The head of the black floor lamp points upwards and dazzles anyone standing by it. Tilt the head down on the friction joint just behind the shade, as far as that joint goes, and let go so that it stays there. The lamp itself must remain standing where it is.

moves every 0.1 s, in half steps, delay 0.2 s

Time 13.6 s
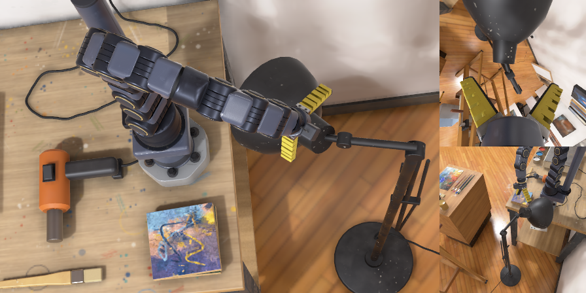C569 R496795362531591529552459574088e439727360

hold
hold
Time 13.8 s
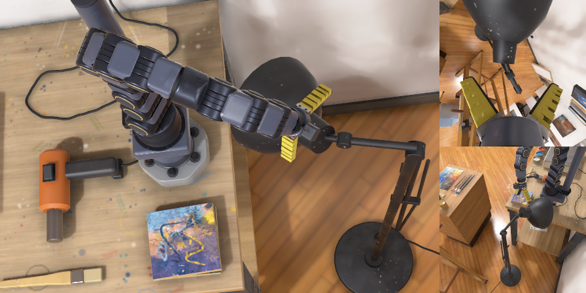C569 R496795362531591529552459574088e439727360

done
